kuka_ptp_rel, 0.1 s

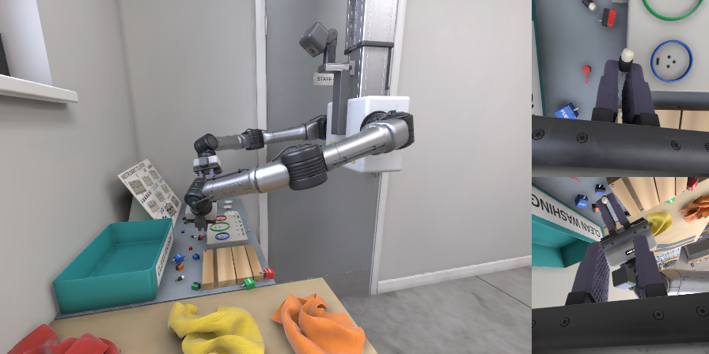R joints 80 21 -81 71 105 -65 -30, 633 -10 1067, 0 60 -80, -96 23 17, 28. L joints 78 22 -99 59 120 -54 -76, 658 86 942, 2 -56 -83, -99 13 -11, 9. Torso joints 402. Base. Camera 612 906 1292, -21 -95 -22, -98 22 -1

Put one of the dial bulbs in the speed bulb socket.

R: PTP_REL {A1 -2.27, A2 -1.00, A3 1.46, A4 -2.26, A5 0.48, A6 0.85, A7 -6.88}
R: GRIP(20.1)
L: PTP_REL {A1 -0.66, A2 -0.13, A3 1.30, A4 0.59, A5 1.18, A6 0.53, A7 1.67}
L: GRIP(0.0)
